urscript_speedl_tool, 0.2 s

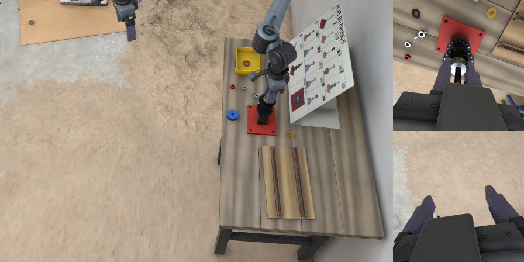R -197 1057 1097, 0 100 0, 42 0 -91, 94. L 312 1175 905, 0 100 0, 10 0 -99, 27. Base. Camera 2153, 4 84 54, 100 -5 0

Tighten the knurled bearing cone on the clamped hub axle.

speedl(in_tool([0.000, 0.000, 0.000, 0.00, 0.00, 0.00]), a=5) # right
rq_move(0) # right
speedl(in_tool([0.000, 0.000, 0.000, 0.00, 0.00, 1.95]), a=5) # left
rq_move(255) # left
set_base([0.000, 0.000, 0.00])
